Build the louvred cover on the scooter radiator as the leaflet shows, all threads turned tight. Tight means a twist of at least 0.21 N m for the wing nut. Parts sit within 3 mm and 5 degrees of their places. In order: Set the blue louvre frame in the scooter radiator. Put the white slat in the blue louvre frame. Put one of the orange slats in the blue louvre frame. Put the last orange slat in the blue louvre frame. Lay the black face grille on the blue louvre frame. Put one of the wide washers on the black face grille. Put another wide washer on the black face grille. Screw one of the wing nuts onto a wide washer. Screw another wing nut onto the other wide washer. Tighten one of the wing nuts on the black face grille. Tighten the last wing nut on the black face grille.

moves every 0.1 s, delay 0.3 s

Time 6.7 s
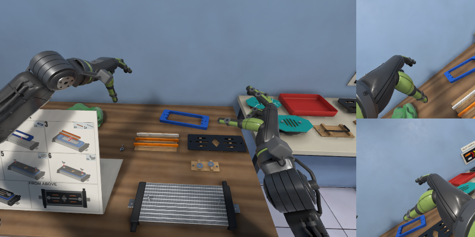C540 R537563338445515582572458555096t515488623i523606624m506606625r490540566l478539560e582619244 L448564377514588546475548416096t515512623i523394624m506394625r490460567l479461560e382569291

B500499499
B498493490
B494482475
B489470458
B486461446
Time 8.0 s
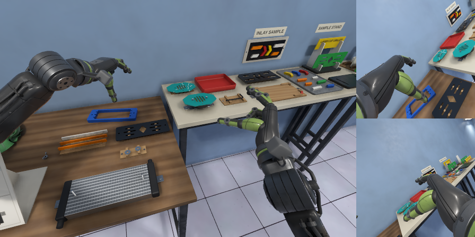C540 R536563338445515582572458555096t515488623i523606624m506606625r490540566l478539560e581619244 L447564377513588546475548416096t515512623i523394624m506394625r490460567l479461560e381569291

hold
hold
hold
hold
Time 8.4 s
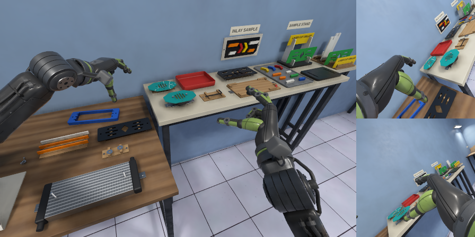C540 R536563338445515582572458555096t515488623i523606624m506606625r490540566l478539560e582619244 L447564377514588546475548416096t515512623i523394624m506394625r490460567l479461560e381569291

hold
hold
hold
hold
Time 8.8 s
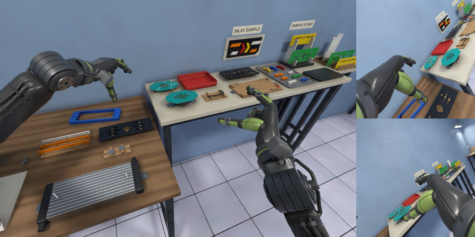C540 R537563338445515582572458555096t515488623i523606624m506606625r490540566l478539560e582619244 L448564377514588546475548416096t515512623i523394624m506394625r490460567l479461560e382569291

hold
R502501499500498492500t500502501i500497501m500499500l501500499 L494505503498498500500
R502505499500495481500t500509502i500493502m500495500r500500498l501500498 L486512509496496501500
R500509499498491471500t500504501i500496501m500498500r500500499l500500499 L478519515493495501500
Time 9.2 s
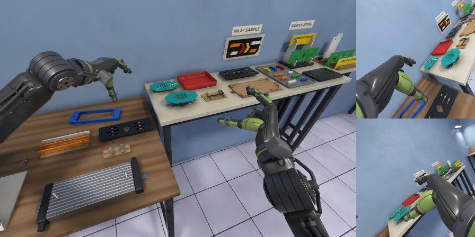C540 R537563338445515582572458555096t515488623i523606624m506606625r490540566l478539560e582619244 L448564377514588546475548416096t515512623i523394624m506394625r490460567l479461560e382569291

R498513498496488463500t500499500i501501500m500499500e559451505 L472524518491493501500
R499516497492488460500r500500501l500500501e556441509 L469528520491492501500
R502518495488490460500e544438513 L467529521490492501500
R503520493485492460500e530442518 L466529521490492501500
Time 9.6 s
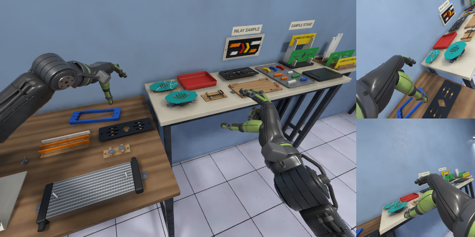C540 R536568338447540575542436564095t515492624i523601626m506604625r490540565l478539559e601606245 L438573383510592538481539410096t515512623i523394624m506394625r490460567l479461560e382570290

R504520492483495462500e516450523 L467528521491491501500
R503516492486497469500e504464523 L468529521491491502500
R503511494490498477500 L466528522490491502500
R502506496494499488500 L467528521490492501500
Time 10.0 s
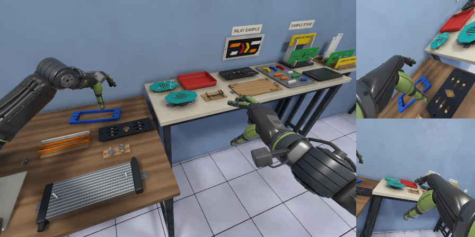C540 R538578335474578556496441581096t515490624i524603625m506604625r490540566l479539560e614582252 L423586392505597525492525403096t515512623i523394624m506394625r490460567l479461560e384572293

L468528521490492501500
L469529521491491502500
L471529519491491502500
L480525512494494502500
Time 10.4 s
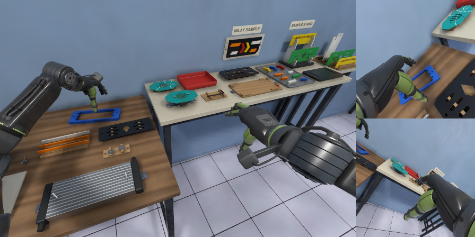C540 R539582333491588547483452586096t515490624i524603625m506604625r490540566l479539560e614576257 L409599401502600509504509400096t515512623i523394624m506394625r490460567l479461560e392575300

L488519507
L495510502
hold
L500498499
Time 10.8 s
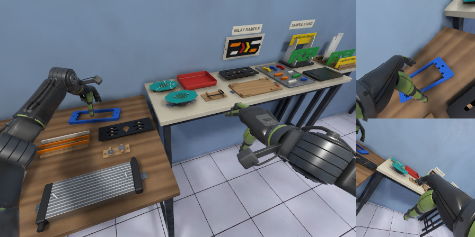C540 R539582333490588547483452586096t515490624i524603625m506604625r490540566l479539560e614576257 L399611406500600499513499401096t515512623i523394624m506394625r490460567l479461560e400575307

hold
hold
hold
hold
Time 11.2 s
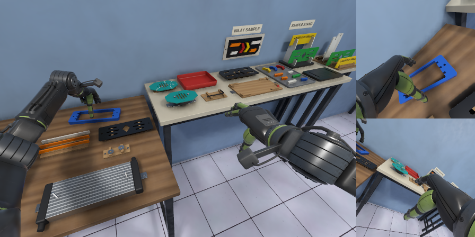C540 R539581333490587547483452586096t515490624i524603625m506604625r490540566l479539560e614576257 L399612407499600500513500401096t515512623i523394624m506394625r490460567l479461560e400575307

hold
L501497498
R501498498 L502496498
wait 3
L494508499t500498501i500503501m500501500
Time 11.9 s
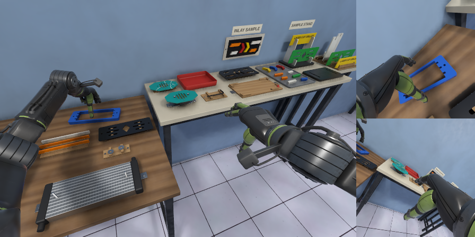C540 R539581333490587547483452586096t515490624i524603625m506604625r490540566l479539560e614575257 L399612407499600500513500401096t515512623i523394624m506394625r490460567l479461560e400575307

L489518500501499499500t500493502i500505502m500503501r500500498l500500499
L492523500t500499500i500501500m500502500r500500499l500501500
L497521499500500500500l500501500
L500513498l500500501
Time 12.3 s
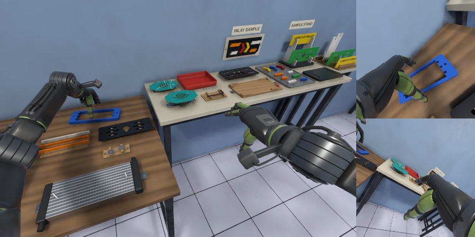C540 R539581333490587547483452586096t515490624i524603625m506604625r490540566l479539560e614575257 L396616407500600500514500401096t515510624i523397625m506395626r490460566l479461560e400576307

L501502499t500501500i501496499
hold
hold
Lt500492501i500503500m500505500
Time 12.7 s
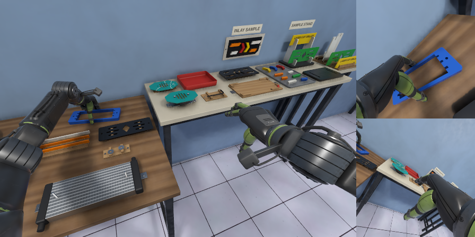C540 R539581333490587547483452586096t515490624i524603625m506604625r490540566l479539560e614575257 L396622407500600500513500401096t515511623i523399626m506396625r490460566l478461560e401578307

Lt500496501
Lt500494500i500505500m500505500
Lt500496500i500505500m500505500
Li500505500m500505500
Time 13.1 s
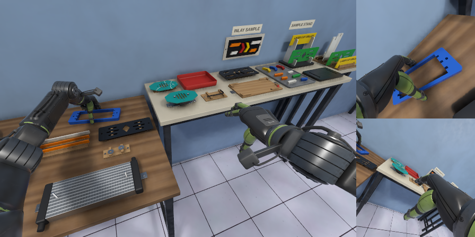C540 R539581333490587547483452586096t515490624i524603625m506604625r490540566l479539560e614575257 L396622407500600500513500401090t515505625i524400626m506400625r490460566l478461560e401578307

Lt500496500i500505500m500505500
Lt500498500i500499500m500505500
Lt500496500i500501500m500501500l500500499
Lt500488501i500506501m500504500r500500498l501500498
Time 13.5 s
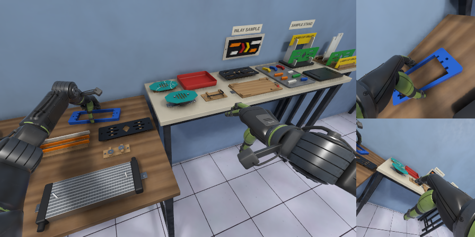C540 R539581333490587547483452586096t515490624i524603625m506604625r490540566l479539560e614575257 L396622407500600500513500401082t515502624i524405625m506405625r490460566l478461560e401578307

Lt500480501i499510501m500508500r500500497l501500497
Lt500479501i499511501m500511500r500500497
Lt501478500i499512500m500512499r500500497l501500497
Lt501479500r500500497
Ll501499498
Li500511501r500500497l500500498
L501496499
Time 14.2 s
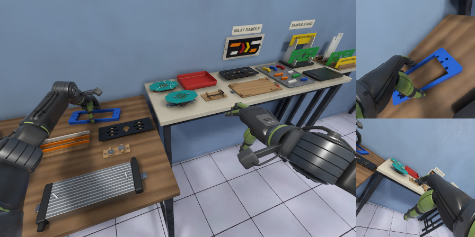C540 R539581333490587547483452586096t515490624i524603625m506604625r490540566l479539560e614575257 L396622407500600500513500401078t515500625i523406625m506406625r490460561l479461555e401578307

L501487499t501478500r500499497l500500498
L502475498
L507465495
L515459490r500499499l500499499
L526460484500503500500e488491493
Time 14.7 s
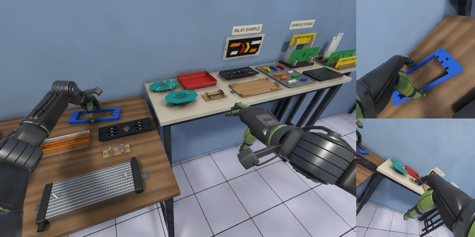C540 R539581333490588547483452586096t515490624i524603625m506604625r490540566l479539560e614575257 L396619407500600500513500401078t515500625i524406625m506406625r490460558l479461553e400577307

L536464478500505500500
L542471474500506500500r499499499l500499499
L544477473499507500500
L545480472499507499500
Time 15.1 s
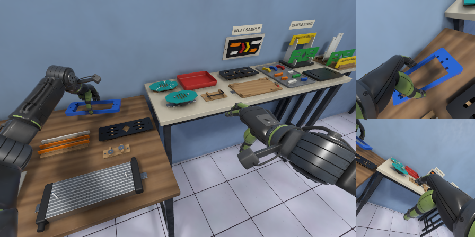C540 R539581333490587547483452586096t515490624i524603625m506604625r490540566l479539560e614576257 L404603402500600500511500401078t515500625i524406625m506406625r490459557l478460552e395574303

L546482472499506499500
L546486472499506500500
L548488471499506500500
L548491471499506499500
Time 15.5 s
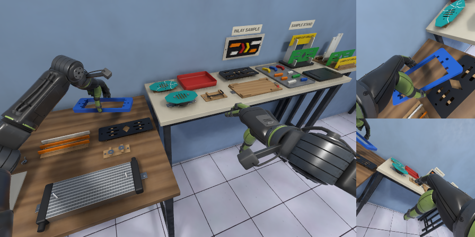C540 R539582333490588547483452586096t515490624i524603625m506604625r490540566l479539560e614576257 L423594391500600501502501400078t515500625i524406625m506406625r490458556l478459551e393574301

L548493471500506499500e509503507
L548496471500506500500e511504508
L547499471499506500500e515506510
L548502471499506499500
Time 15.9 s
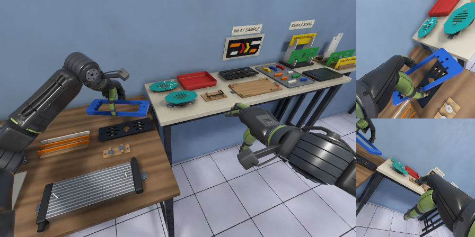C540 R539582333490588547483452586096t515490624i524603625m506604625r490540566l479539560e614576257 L443590379500600500493500400078t515500625i524406625m506406625r490458556l478459551e395576303

L547504472500505500500
L547506472500505500500
L546508472499505500500
L546510472499505500500
